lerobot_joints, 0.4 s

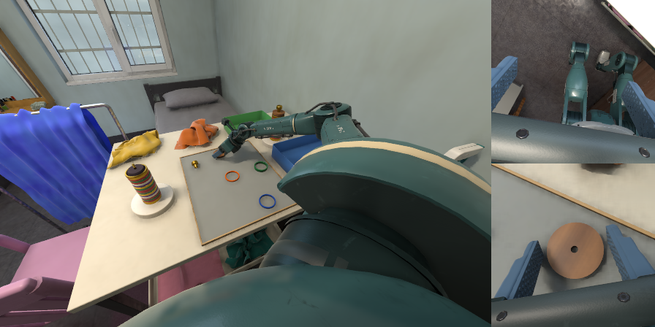R joints 73 70 -96 77 -77 23 -19, 585 -463 27, 68 18 -71, 26 -97 0, 67. L joints -18 136 45 112 136 -89 47, 351 225 343, 0 0 -100, 0 -100 0, 110. Torso joints 354. Base. Head -50 41. Camera 84 -64 490, 49 -58 -65, -76 -65 0
{"right_j1.pos": 73.1, "right_j2.pos": 70.4, "right_j3.pos": -96.2, "right_j4.pos": 77.1, "right_j5.pos": -76.7, "right_j6.pos": 23.2, "right_j7.pos": -18.6, "right_grip.pos": 61, "left_j1.pos": -18.4, "left_j2.pos": 135.6, "left_j3.pos": 45.2, "left_j4.pos": 112.1, "left_j5.pos": 136.3, "left_j6.pos": -88.6, "left_j7.pos": 47.2, "left_grip.pos": 100, "t1.pos": 353.8, "forward.pos": 0.0, "left.pos": 0.0, "turn_left.pos": 0.0, "pan.pos": -49.7, "tilt.pos": 40.7}

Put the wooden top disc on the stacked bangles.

{"right_j1.pos": 72.8, "right_j2.pos": 70.3, "right_j3.pos": -96.1, "right_j4.pos": 76.8, "right_j5.pos": -76.4, "right_j6.pos": 22.9, "right_j7.pos": -19.0, "right_grip.pos": 45, "left_j1.pos": -18.4, "left_j2.pos": 135.6, "left_j3.pos": 45.2, "left_j4.pos": 112.1, "left_j5.pos": 136.3, "left_j6.pos": -88.6, "left_j7.pos": 47.2, "left_grip.pos": 100, "t1.pos": 353.9, "forward.pos": -0.1, "left.pos": 0.2, "turn_left.pos": 0.0, "pan.pos": -49.6, "tilt.pos": 40.7}
